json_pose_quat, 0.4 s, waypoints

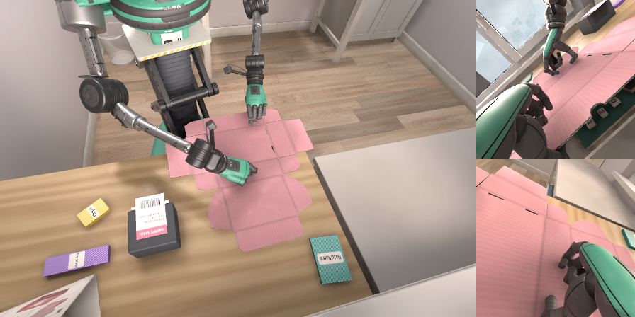R 543 0 749, -16 10 -98, 53 85 0, 29, tips 17 16 107, 16 78 107, 6 44 74, -10 40 66, -21 39 60. L 374 147 765, 34 -17 -93, -81 44 -38, 29, tips 16 -16 107, 16 -78 108, 6 -43 74, -10 -40 66, -22 -39 60. Base. Camera 860 -214 1447, -45 30 -84, 48 87 5
{"right": {"position": [0.543, 0.000, 0.749], "rotation": [0.091, -0.273, -0.957, -0.026], "gripper": 0.029, "thumb": [0.017, 0.016, 0.107], "index": [0.016, 0.078, 0.107], "middle": [0.006, 0.044, 0.074], "ring": [-0.010, 0.040, 0.066], "little": [-0.021, 0.039, 0.060]}, "left": {"position": [0.374, 0.147, 0.765], "rotation": [0.103, -0.504, 0.842, -0.163], "gripper": 0.029, "thumb": [0.016, -0.016, 0.107], "index": [0.016, -0.078, 0.108], "middle": [0.006, -0.043, 0.074], "ring": [-0.010, -0.040, 0.066], "little": [-0.022, -0.039, 0.060]}, "base": [0.000, 0.000, 0.000]}

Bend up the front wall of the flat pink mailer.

{"right": {"position": [0.542, 0.001, 0.741], "rotation": [0.091, -0.274, -0.957, -0.025], "gripper": 0.030, "thumb": [0.016, 0.016, 0.107], "middle": [0.006, 0.044, 0.073], "little": [-0.021, 0.039, 0.059]}, "left": {"position": [0.405, 0.141, 0.845], "rotation": [0.070, -0.510, 0.851, -0.105], "thumb": [0.016, -0.016, 0.108], "index": [0.016, -0.078, 0.107], "middle": [0.006, -0.043, 0.075], "little": [-0.021, -0.039, 0.060]}}
